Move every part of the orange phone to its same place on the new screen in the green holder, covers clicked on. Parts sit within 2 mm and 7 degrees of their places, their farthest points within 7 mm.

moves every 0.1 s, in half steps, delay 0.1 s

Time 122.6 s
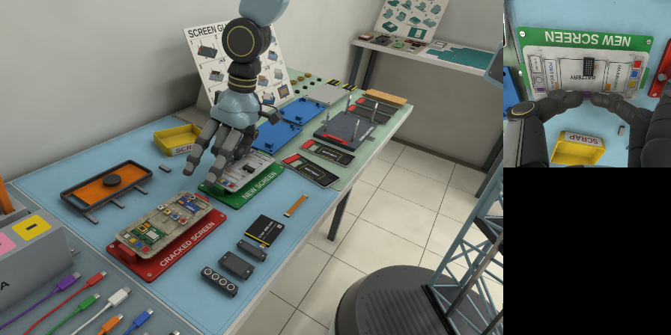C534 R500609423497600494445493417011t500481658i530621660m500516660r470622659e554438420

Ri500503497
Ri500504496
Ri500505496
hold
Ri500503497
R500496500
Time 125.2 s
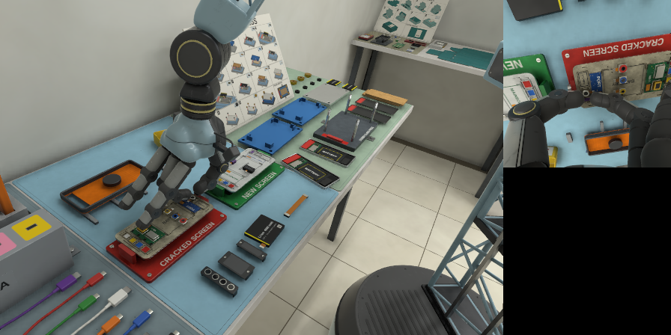C534 R481608386495600495429493429008t500483658i530623658m500514660r470623658e551444389

R500510500
R500506500
R501502501
hold
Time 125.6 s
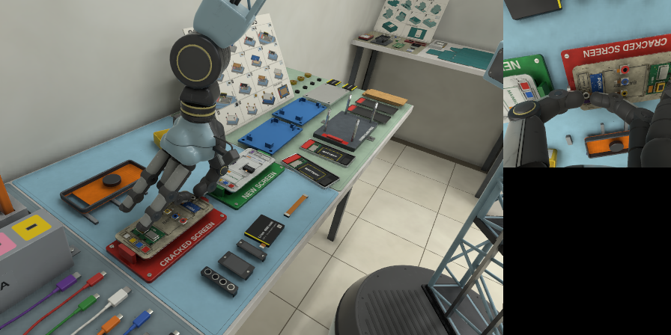C534 R481609385495600495429493429008t500483658i530623658m500514660r470623658e550445389

hold
R500500500
Rt500502500m500498500r500502498
Rt500505500m500495500
Rm500495500
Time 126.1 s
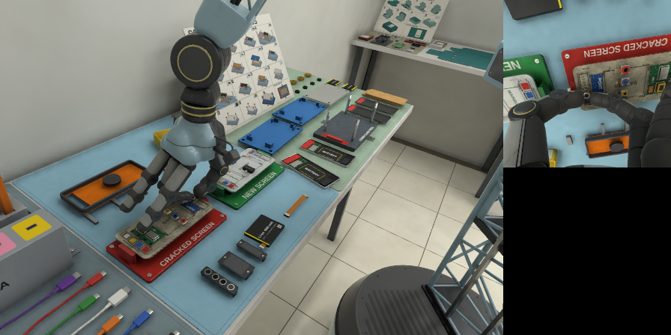C534 R481609386495600495429493429005t500485658i530623658m500513661r470623659e550445389

Rt500500499m500498500r500502498
Rt500500499i500501499m500498498r500501499
Ri500499500r500500499
hold
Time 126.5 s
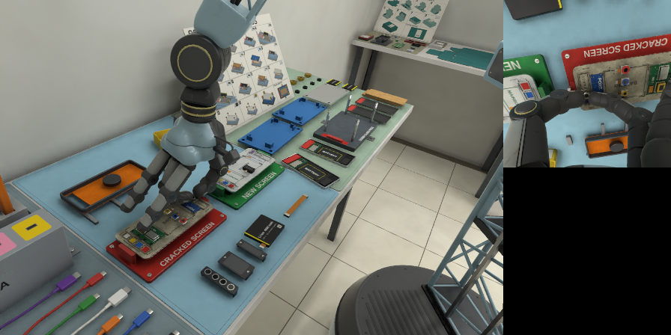C534 R481609386495600495429493429004t500485658i530622660m500512661r470621661e550445389

Rr500501499
hold
hold
R500496500
